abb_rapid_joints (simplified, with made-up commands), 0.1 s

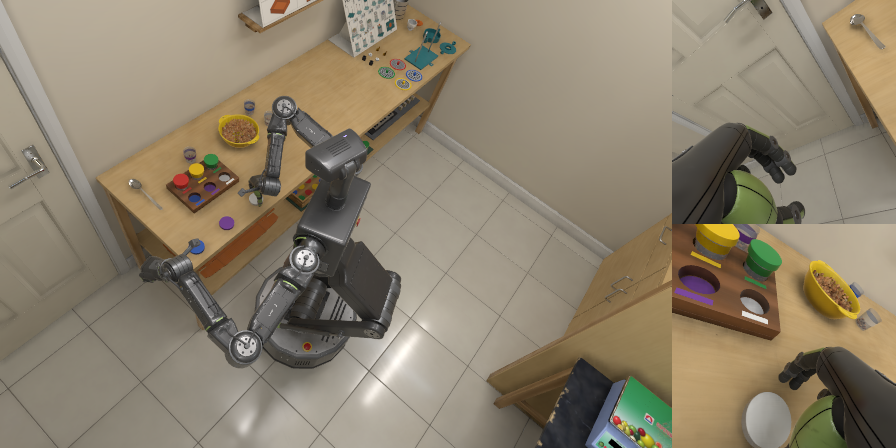R joints 103 21 -117 131 70 -100 158, 355 -123 33, 1 -1 -100, 68 -73 1, 74, tips 15 2 124, 24 91 125, 6 91 125, -10 40 66, -22 40 59. L joints 101 86 -88 114 81 -68 25, 447 391 164, -1 0 -100, -100 9 1, 26, tips 15 -26 125, 24 -67 126, 6 -67 126, -10 -40 66, -21 -39 60. Torso joints 336. Base. Camera -75 859 1551, 5 -55 -83, -92 -34 18
T_ROB_R: MoveAbsJ [102.9,20.6,-117.2,131.2,69.5,-99.8,157.9], v10, fine, tool0;
T_ROB_R: g_MoveTo 73.5;
T_ROB_R: Set_thumb [14.7,2.3,124.3];
T_ROB_R: Set_index [23.7,90.6,125.4];
T_ROB_R: Set_middle [6.3,91.1,125.2];
T_ROB_R: Set_ring [-9.9,40.3,65.8];
T_ROB_R: Set_little [-21.8,39.5,59.3];
T_ROB_L: MoveAbsJ [100.6,85.7,-88.0,113.7,81.0,-67.5,25.0], v10, fine, tool0;
T_ROB_L: g_MoveTo 26.2;
T_ROB_L: Set_thumb [15.3,-26.1,124.5];
T_ROB_L: Set_index [24.1,-67.2,125.5];
T_ROB_L: Set_middle [6.2,-67.4,125.6];
T_ROB_L: Set_ring [-9.6,-40.5,65.9];
T_ROB_L: Set_little [-21.4,-38.9,59.7];
Set_torso [335.6];
Set_base [0.0,0.0,0.0];

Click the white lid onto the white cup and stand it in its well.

T_ROB_R: MoveAbsJ [100.2,19.8,-119.2,130.3,66.4,-99.2,159.4], v150, fine, tool0;
T_ROB_R: g_MoveTo 73.3;
T_ROB_R: Set_thumb [14.8,2.1,124.3];
T_ROB_R: Set_index [23.7,90.5,125.4];
T_ROB_R: Set_middle [6.3,90.9,125.2];
T_ROB_R: Set_ring [-10.0,40.2,65.3];
T_ROB_R: Set_little [-21.3,39.4,58.6];
T_ROB_L: Set_thumb [15.2,-26.0,124.4];
T_ROB_L: Set_index [24.1,-67.7,125.5];
T_ROB_L: Set_middle [6.3,-68.0,125.6];
T_ROB_L: Set_ring [-9.6,-40.5,66.0];
T_ROB_L: Set_little [-21.2,-38.9,59.9];
Set_base [0.0,0.1,0.0];
